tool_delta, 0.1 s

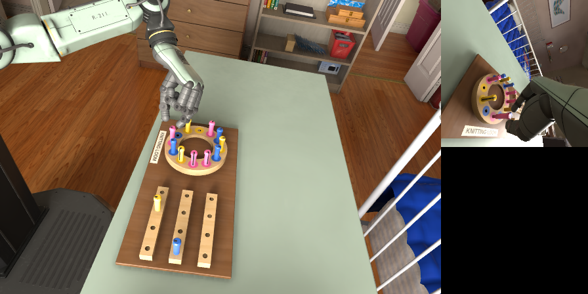R -53 478 567, -21 86 -47, 87 -5 -49, 10, tips 19 36 148, 21 77 150, 8 53 86, -13 49 78. Camera 582, 9 70 71, 99 -13 0

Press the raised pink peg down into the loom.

R502495494508514506501t500499501i500499500m500500502r500500501
